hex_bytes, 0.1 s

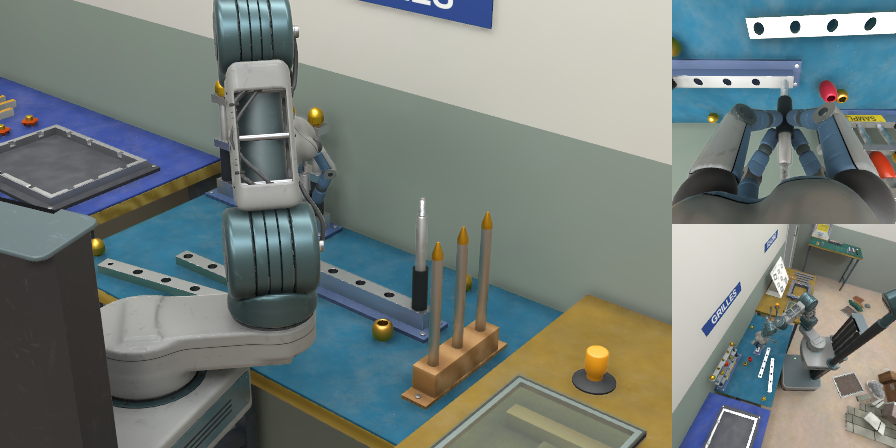R -60 751 1568, 23 94 26, -10 -24 96, 20, tips 0 -16 157, 18 0 157, 0 23 158, -21 0 158. Base. Camera 1709, 0 45 89, 100 1 0

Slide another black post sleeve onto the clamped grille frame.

8357D28767A97AB802F8F8008107FA7F48007F18007EB7F5800800800800800800
